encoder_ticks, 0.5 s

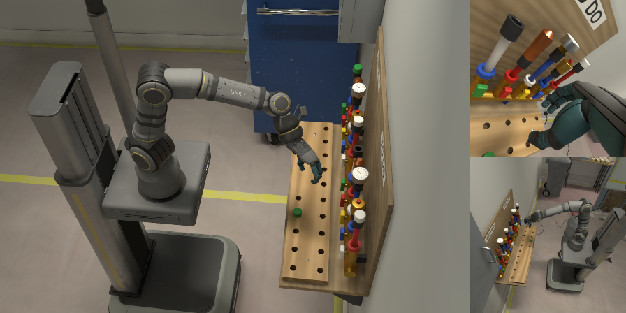R joints 23 7 32 108 -49 50 82, 506 -33 236, 6 -5 -100, 68 -73 7, 41, tips 13 13 104, 20 66 105, 5 66 105. Torso joints 453. Base. Camera 516 -925 1348, -15 64 -76, 99 15 -7
2312,2123,2413,3281,1487,2622,2982,41,13,13,104,20,66,105,5,66,105,453,0,0,2048

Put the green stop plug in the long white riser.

2236,2240,2358,3445,1205,2522,3340,40,12,12,105,20,65,105,5,66,105,453,0,0,2048
